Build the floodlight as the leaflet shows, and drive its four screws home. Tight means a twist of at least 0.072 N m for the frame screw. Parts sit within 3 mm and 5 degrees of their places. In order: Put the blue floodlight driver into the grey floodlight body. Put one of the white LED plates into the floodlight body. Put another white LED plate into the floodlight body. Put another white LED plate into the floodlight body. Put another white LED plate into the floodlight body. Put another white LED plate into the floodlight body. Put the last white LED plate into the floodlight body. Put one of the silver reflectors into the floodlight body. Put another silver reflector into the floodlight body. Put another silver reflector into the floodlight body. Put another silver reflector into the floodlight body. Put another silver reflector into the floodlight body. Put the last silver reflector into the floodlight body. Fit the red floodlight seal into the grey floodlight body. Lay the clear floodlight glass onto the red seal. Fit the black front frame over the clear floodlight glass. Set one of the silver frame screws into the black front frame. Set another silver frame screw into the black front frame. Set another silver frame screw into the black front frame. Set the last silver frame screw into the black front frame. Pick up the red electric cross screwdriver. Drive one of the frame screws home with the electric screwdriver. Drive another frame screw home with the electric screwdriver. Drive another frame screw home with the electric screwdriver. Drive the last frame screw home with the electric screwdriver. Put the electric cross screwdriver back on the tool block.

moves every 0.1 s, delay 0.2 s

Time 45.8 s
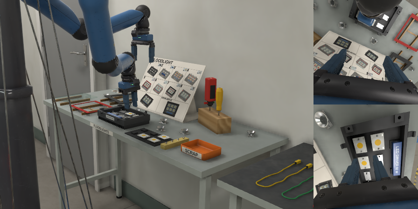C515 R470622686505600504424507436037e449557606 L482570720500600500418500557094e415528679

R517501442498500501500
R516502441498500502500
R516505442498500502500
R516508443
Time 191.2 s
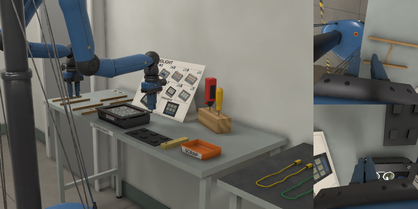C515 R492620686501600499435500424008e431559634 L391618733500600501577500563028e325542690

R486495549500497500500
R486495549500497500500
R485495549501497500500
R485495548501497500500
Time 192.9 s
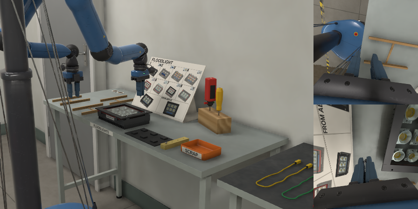C515 R475616732499600499444499417008e438549661 L388619731500600500575500566028e324542685

B474467552
L499499497500500500500 B474467552
L501500500 B477470548
B482477539
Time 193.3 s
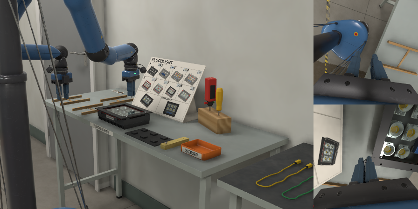C515 R459615728501600500457501410008e434549653 L373618713500600500564500577028e318542660

B488485526
B495494511
hold
hold
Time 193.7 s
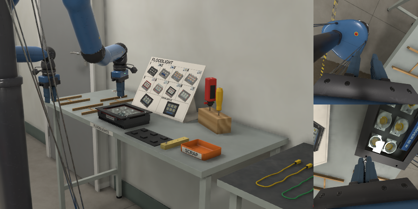C515 R452616725500600500464500407008e433549649 L368618704500600500558500582028e316542646

hold
hold
hold
hold
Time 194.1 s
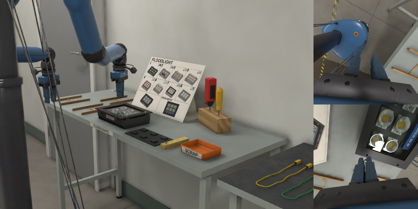C515 R452616727500600500464500407008e433549649 L368618705500600500558500582028e316542646

hold
hold
hold
R499506500
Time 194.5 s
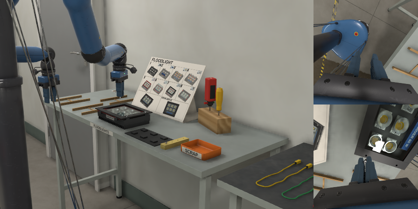C515 R452616726500600500464500407008e433549649 L368618705500600500558500582028e316542646

R499512499
R499510499
R500505499
R500503500
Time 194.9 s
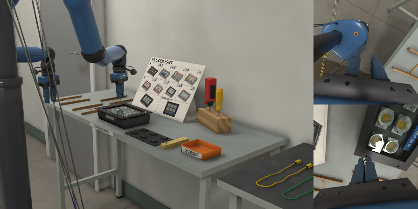C515 R451619726500600500464500407008e433549649 L368618705500600500558500582028e316542646

R500503500
hold
hold
hold
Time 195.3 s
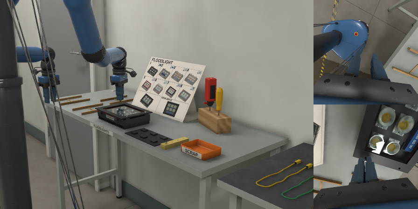C515 R451621726500600500464500407008e433549649 L368618705500600500558500582028e316542646

hold
hold
R499499499
hold
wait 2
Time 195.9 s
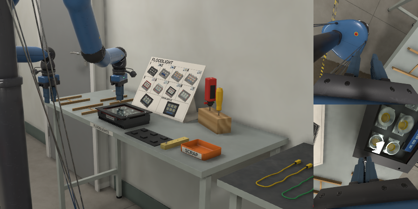C515 R451620726500600500464500407008e432549649 L368618705500600500558500582028e316542646

R501504500
R502506501
R501505501
R500503500
R500502500
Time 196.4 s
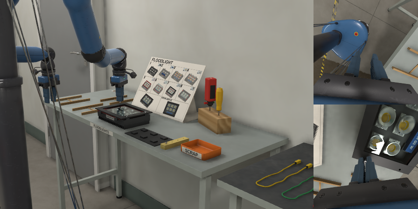C515 R452622726500600500464500407008e433549650 L368618705500600500558500582028e316542646

R500502500
hold
hold
hold
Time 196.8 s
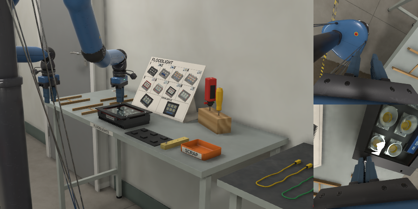C515 R452623726500600500464500407008e433549650 L368618705500600500558500582028e316542646

R500501500
hold
R500502500
R500503500500500500510
R500502500500500500508
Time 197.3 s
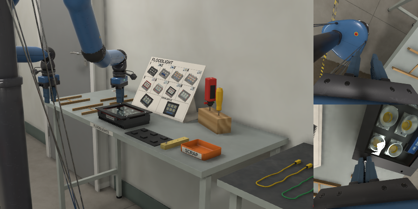C515 R452624726500600500464500407008e433548650 L368618705500600500558500582028e316542646

hold
hold
hold
hold
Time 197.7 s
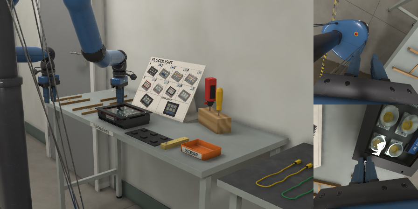C515 R452624726500600500464500407013e433548650 L367618705500600500558500582028e316542646

hold
hold
R500495499
R501491498
